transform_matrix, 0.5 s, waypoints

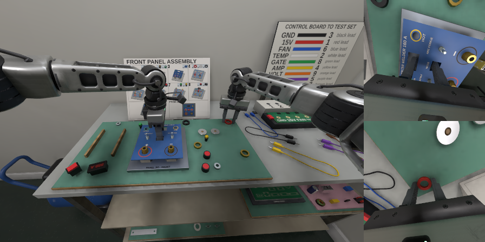R 588 -251 25, 0 0 -100, 28 96 0, 35. L 472 62 59, 0 0 -100, -100 -1 0, 41. Base. Camera 127 -4 376, 80 -4 -60, -4 -100 0
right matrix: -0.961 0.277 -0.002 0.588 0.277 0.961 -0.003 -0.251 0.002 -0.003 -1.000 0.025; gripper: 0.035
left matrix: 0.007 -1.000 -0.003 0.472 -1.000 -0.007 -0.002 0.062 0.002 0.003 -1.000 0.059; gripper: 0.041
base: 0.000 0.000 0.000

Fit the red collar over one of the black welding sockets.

right matrix: -0.961 0.277 -0.002 0.570 0.277 0.961 -0.003 -0.219 0.001 -0.003 -1.000 0.060; gripper: 0.026
left matrix: 0.007 -1.000 -0.003 0.470 -1.000 -0.007 -0.002 0.079 0.002 0.003 -1.000 0.102
